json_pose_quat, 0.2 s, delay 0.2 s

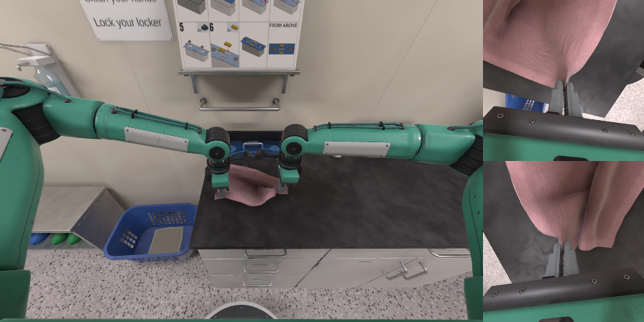R 513 -143 78, 1 1 -100, 100 0 1, 4. L 492 68 79, 1 0 -100, -99 -13 -1, 4. Base. Head 0 41. Camera 140 0 538, 75 0 -66, 0 -100 0
{"right": {"position": [0.513, -0.143, 0.078], "rotation": [0.000, 0.708, 0.706, 0.007], "gripper": 0.004}, "left": {"position": [0.492, 0.068, 0.079], "rotation": [0.004, -0.752, 0.660, -0.001], "gripper": 0.004}, "base": [0.000, 0.000, 0.000], "head": [0.002, 0.720]}

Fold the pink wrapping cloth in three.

{"right": {"position": [0.524, -0.157, 0.135], "gripper": 0.000}, "left": {"position": [0.512, 0.069, 0.137], "rotation": [0.003, -0.728, 0.685, 0.000], "gripper": 0.001}}
